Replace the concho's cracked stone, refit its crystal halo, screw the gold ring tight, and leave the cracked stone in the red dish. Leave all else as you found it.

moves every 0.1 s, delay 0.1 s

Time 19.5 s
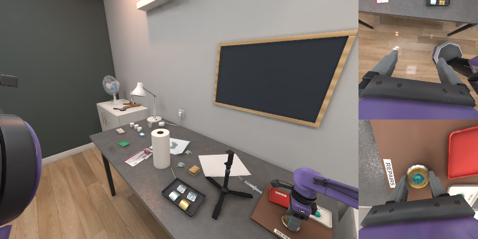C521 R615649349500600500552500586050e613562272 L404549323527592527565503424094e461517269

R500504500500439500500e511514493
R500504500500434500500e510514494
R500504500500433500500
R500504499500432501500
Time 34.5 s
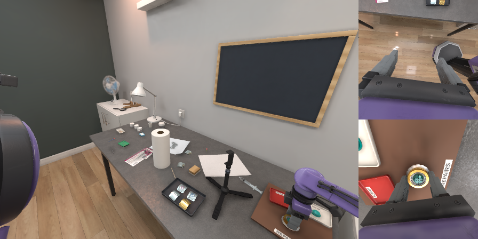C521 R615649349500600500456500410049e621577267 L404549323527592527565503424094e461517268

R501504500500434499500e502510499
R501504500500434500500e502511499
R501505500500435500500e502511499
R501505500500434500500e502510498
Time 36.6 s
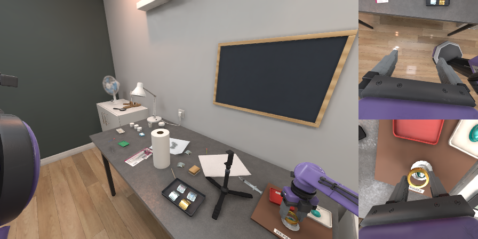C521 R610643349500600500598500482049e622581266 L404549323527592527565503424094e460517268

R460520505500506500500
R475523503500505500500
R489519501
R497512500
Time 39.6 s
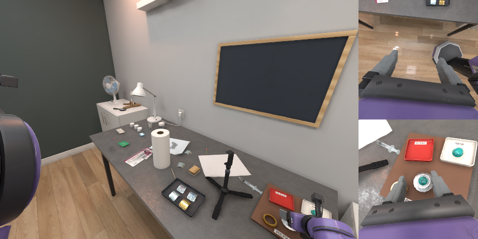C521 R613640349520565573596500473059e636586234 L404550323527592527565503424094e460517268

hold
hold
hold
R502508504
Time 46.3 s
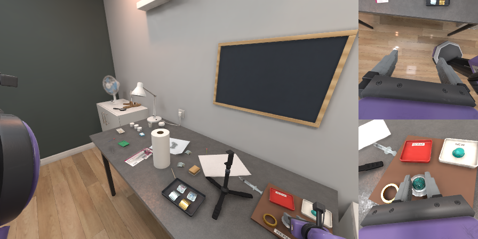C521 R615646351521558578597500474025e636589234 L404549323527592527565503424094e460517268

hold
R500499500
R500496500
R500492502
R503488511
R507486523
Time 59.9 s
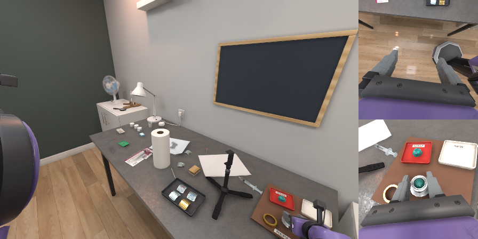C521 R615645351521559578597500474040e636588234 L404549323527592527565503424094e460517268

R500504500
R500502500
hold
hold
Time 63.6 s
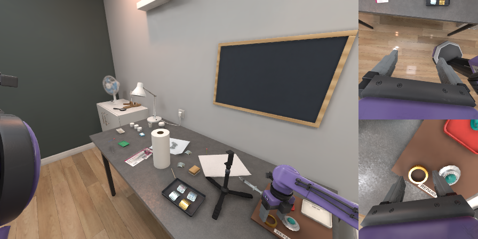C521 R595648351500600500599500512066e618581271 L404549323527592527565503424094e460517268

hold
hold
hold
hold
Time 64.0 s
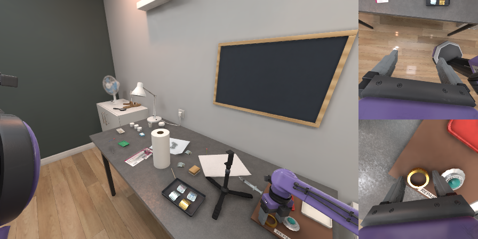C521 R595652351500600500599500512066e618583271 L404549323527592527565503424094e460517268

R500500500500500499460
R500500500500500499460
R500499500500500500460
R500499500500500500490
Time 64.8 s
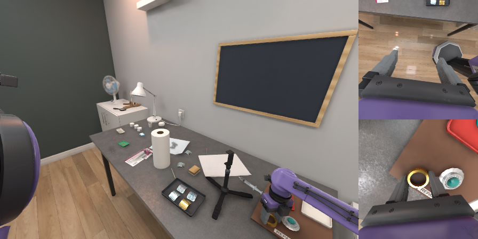C521 R595651351500600500599500513049e617582271 L404549323527592527565503424094e460517268

R508480499500486500500
R515482498500482500500
R523488496499479500500
R529493496499478500500
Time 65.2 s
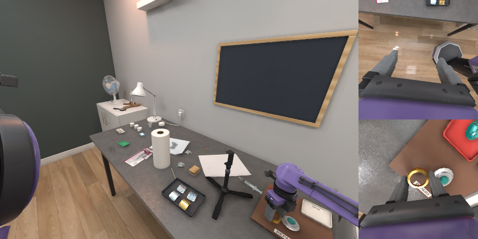C521 R598644350500600500596500529049e619580270 L404549323527592527565503424094e461517268

R532498495500478500500
R532500495500479500500e508508491
R527501497500481500500e506516492 Le499500500
R521501497500484500500e503529496
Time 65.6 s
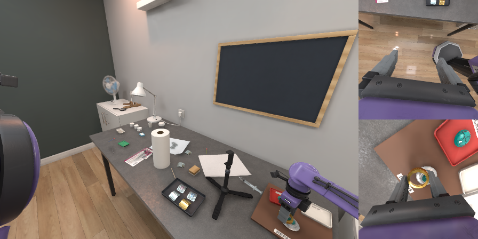C521 R609643349500600500585500553049e621581267 L404549323527592527565503424094e460517268

R516501498500490500500e502528495
R510501498e501520496
hold
R500500500500499499500
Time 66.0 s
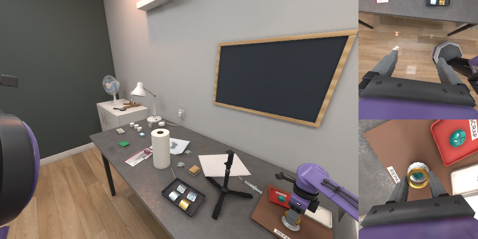C521 R614644348500600500578500563049e622589265 L404549323527592527565503424094e460517268

hold
R500500500
hold
R500502499
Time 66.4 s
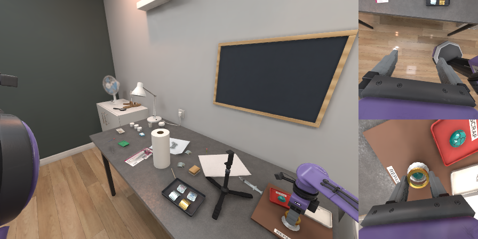C521 R615644349501600500577500563049e622590265 L404549323527592527565503424094e460517268

R500505499e500505499
R500509499e499510500
R500510500e498512500
R500509500e498511501
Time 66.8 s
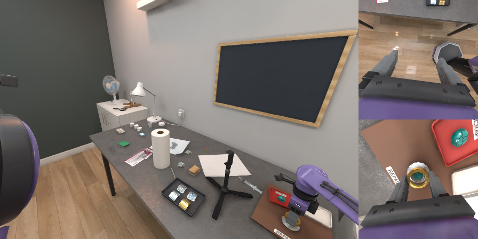C521 R615646348500600500577500563049e622591265 L404549323527592527565503424094e460517268

R500507500e499508499
R500506500e499507499
R500505500e499506499
R500504500e499505499
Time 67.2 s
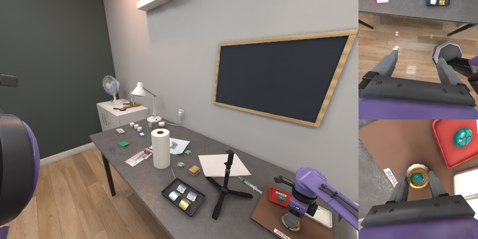C521 R615648348500600500577500563049e622595265 L404549323527592527565503424094e460517268

Re499504500
hold
hold
hold
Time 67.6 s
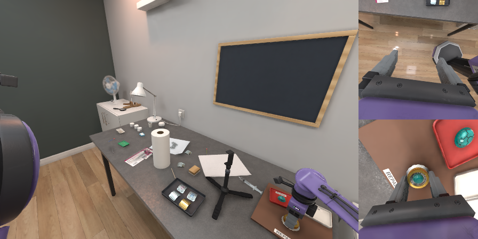C521 R615649348500600500577500563049e621596265 L404549323527592527565503424094e460517268

R500503500
R500505500500504500500e499505500
R500505500500523500500e499504501
R500505500500546500500
R500505500500562500500
R500505500500568500500e501496501
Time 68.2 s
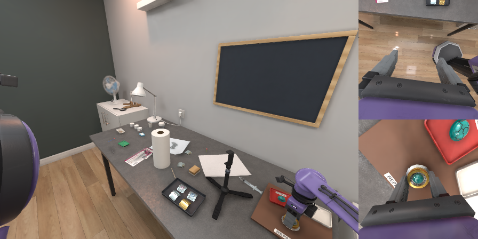C521 R615649349500600500590500544049e621597265 L404549323527592527565503424094e461517268

R500505500500569500500e501497500
R501505500500569500500e501497500
R501505500500570500500e501495500
R501505500500570500500e501494501
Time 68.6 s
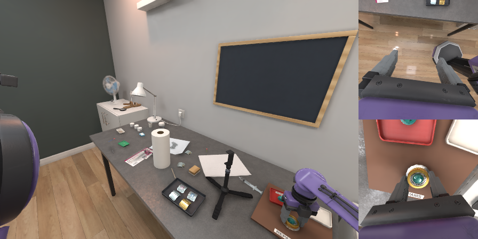C521 R615649349500600500593500464049e622595265 L404549323527592527565503424094e461517268

R501505500500570500500e501494501
R501505500500569500500e501495500
R501505500500569500500e501494500
R501505500500570500500e501494500
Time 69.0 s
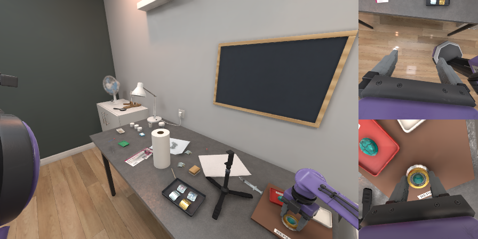C521 R615649349500600500536500407049e622592265 L404549323527592527565503424094e461517268

R501505500500570500500e501493499
R501505500500570500500e501493499
R501505500500569500500e500495501
R501505499500569500500e501495499
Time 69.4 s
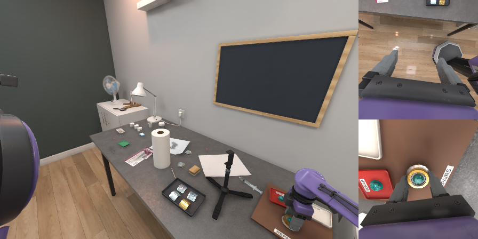C521 R615649349500600500455500411049e622589265 L404549323527592527565503424094e461517268

R501504499500570500500e501495499
R501504499500570500500e501494499
R501504499500570500500e500495502
R500504499500569500500
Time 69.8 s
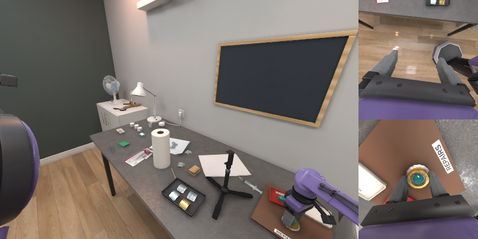C521 R615649349500600500404500474049e623587265 L404549323527592527565503424094e461517268

R500504499500569500500
R500504499500569500500e500493501
R500504499499570500500e499494502
R500504499499570500500e500495502
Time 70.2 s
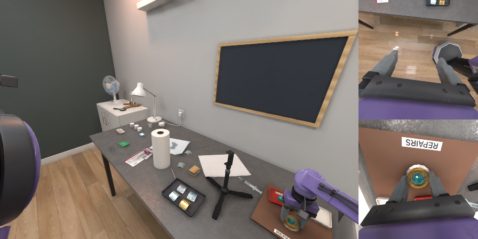C521 R615649349500600501416500554049e622584266 L404550323527592527565503424094e461517268

R500504499500570500500e499494500
R500504499500566500500
R500502500500546500500
R500500500500524500500
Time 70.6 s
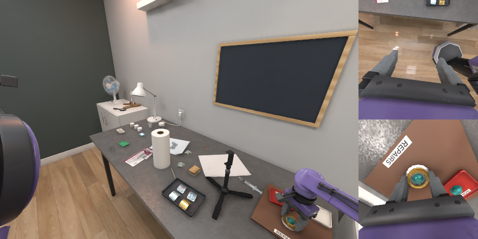C521 R615649349500600500483500599049e622582266 L404549323527592527565503424094e461517268

hold
hold
hold
R500500500500497500511
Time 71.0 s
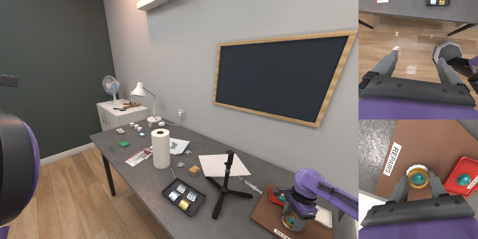C521 R615649348500600500504500600049e622581266 L404549323527592527565503424094e460517268

R500500500500490500500
R500500500500472500500
R500499500500454500500e501506500
R500499500500442500500
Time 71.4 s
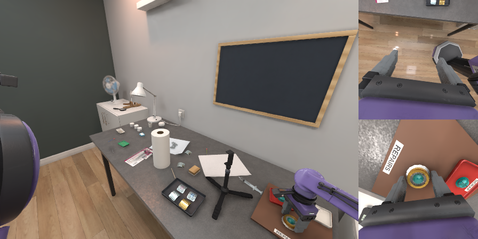C521 R615649348500600500491500600060e622581266 L404549323527592527565503424094e460517268

R500500499499437500500e501509500
R500500500500436500500
R500501500500436500500e500510499
R500500500500436500500
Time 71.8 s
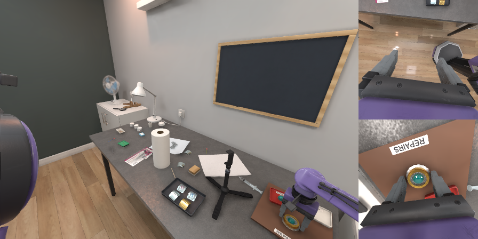C521 R615649348500600500427500568060e622583265 L404549323527592527565503424094e460517268

R500500500500436500500
R500500500500436500500e500507499
R500500500500436500500
R500500500500436500500e500509499
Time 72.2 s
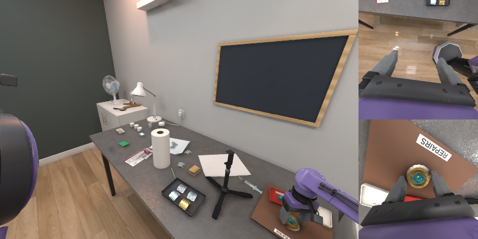C521 R615649349500600500400500497060e622586265 L404549323527592527565503424094e460517268

R500500500500436500500
R500500500500436500500e499510501
R500500500500435500500
R500500499500435499500
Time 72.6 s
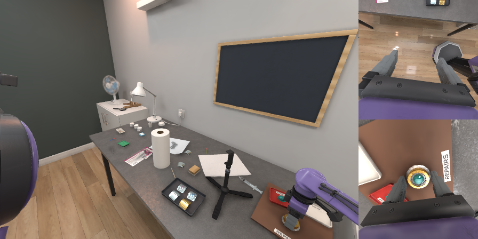C521 R615649349500600500431500428060e622588265 L404549323527592527565503424094e460517268

R500500500500436499500e499508500
R500500500500436500500
R499500500500436500500
R500500500500436500500e499507500
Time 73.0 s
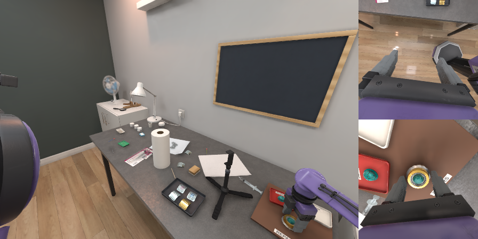C521 R615649348500600500502500400060e622591265 L404549323527592527565503424094e460517268

R500500500500436500500
R500500500500436500500
R500500500500436500500e499507500
R500500500500436500500
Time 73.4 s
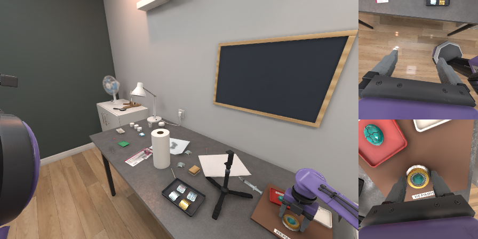C521 R615649348500600500572500430060e622593265 L404549323527592527565503424094e460517268

R500500500500436500500
R500500500500436500500e499506499
R500500500500439500500
R500500500500457500500
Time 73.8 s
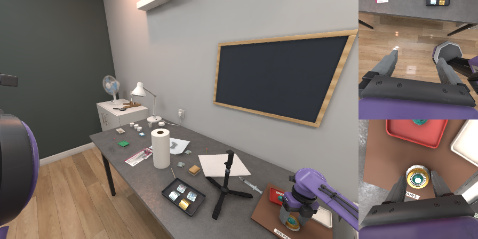C521 R615649348500600500600500501060e621595265 L404549323527592527565503424094e460517268

R500500500500478500500
hold
hold
hold
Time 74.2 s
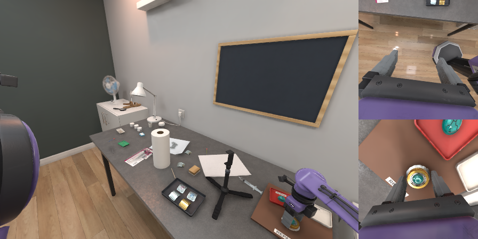C521 R615649348500600500592500538060e621596265 L404549323527592527565503424094e460517268

R500500500500500500460
R500500500500500500460
R500499500500500500460
R500499500500500500490
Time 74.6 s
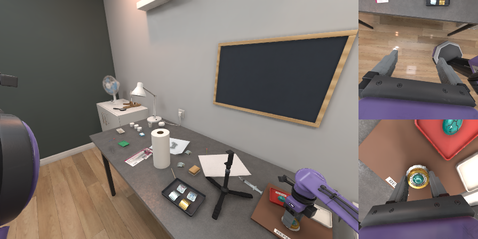C521 R614649348500600500592500538049e621596265 L404549323527592527565503424094e460517268

R500500500500500500490
R500502500500500500490
R500504499500504500500
R500505499500522500500e500503500
R500505499500543500500e501500499
R500505500500558500500e500500500
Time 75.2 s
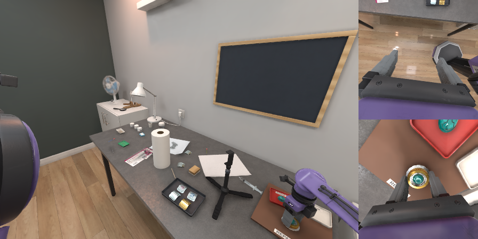C521 R615649349500600500597500525049e621596265 L404549323527592527565503424094e461517268

R500505500500564500500
R500505500500566500500
R500505499500566500500e502495499
R500505499499566500500e501495499
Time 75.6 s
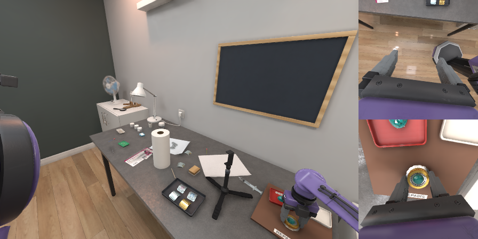C521 R615649349500600501587500451049e622595265 L404549323527592527565503424094e461517269

R500505499499566501500e501496499
R500505500500566501500e500496502
R500505500500565500500e500496501
R500505500500565500500e500496501
